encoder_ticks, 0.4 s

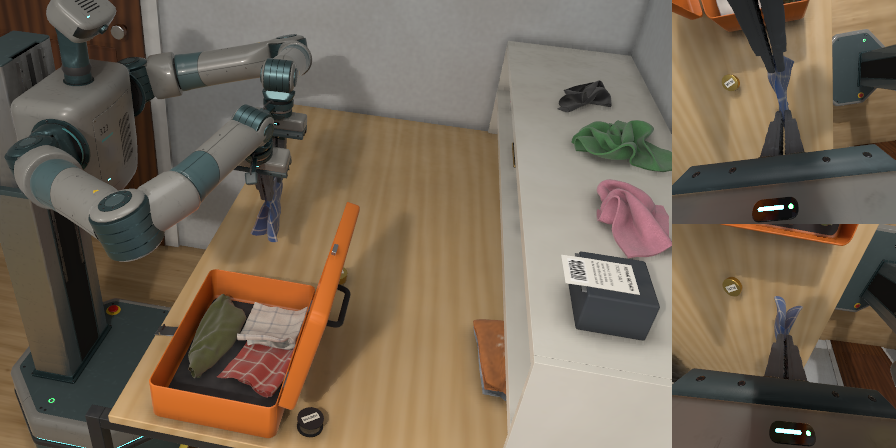R joints 104 42 -86 113 -67 73 -17, 533 -79 235, 0 45 -89, -100 1 1, 3. L joints 102 18 -79 102 104 -101 -4, 534 14 230, 0 -2 -100, -100 1 0, 4. Torso joints 589. Base. Camera 871 -1343 1068, -11 81 -57, 98 18 6
3236,2525,1070,3335,1288,2876,1852,3,3204,2258,1150,3214,3232,901,2003,4,589,0,0,2048

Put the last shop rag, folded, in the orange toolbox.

3235,2540,1073,3339,1292,2882,1842,0,3205,2243,1149,3205,3231,902,2009,6,589,0,0,2048
